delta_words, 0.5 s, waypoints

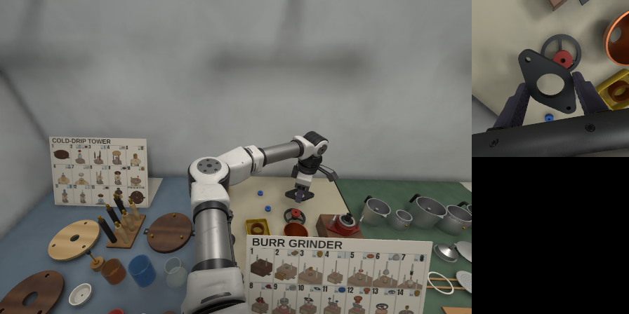R 243 572 536, 0 100 1, -41 1 -91, 59. Base. Camera 1476, 0 60 80, 100 0 0

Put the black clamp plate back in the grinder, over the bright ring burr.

R right 110 up 59 near 104 cw 1 close 10 B500500500
